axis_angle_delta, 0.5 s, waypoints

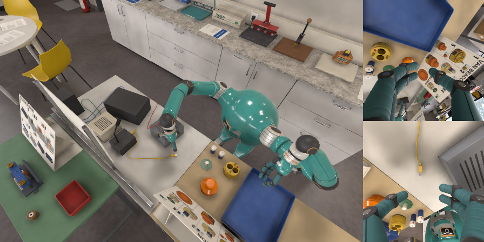R 586 -62 1006, -14 6 -99, -39 -92 0, 59, tips 0 -39 137, 12 38 139, -12 38 138. L 403 378 1159, 47 0 -88, 69 62 37, 20, tips 0 19 146, 12 -18 146, -12 -18 146. Base. Camera 864 373 1931, -35 -48 -81, -83 56 3

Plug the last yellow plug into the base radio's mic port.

right position: 0.2 0.8 -1.8; rotation: 0.08 -0.10 -0.99 2.5; gripper: 6.2; thumb: 0.0 -0.2 0.2; index: 0.0 0.2 0.1; middle: 0.0 0.2 0.1
left position: 0.0 -0.1 0.1; gripper: 2.1; thumb: 0.0 0.0 -0.1; index: 0.0 0.0 0.0; middle: 0.0 -0.1 0.0
base: 0.0 0.0 0.0
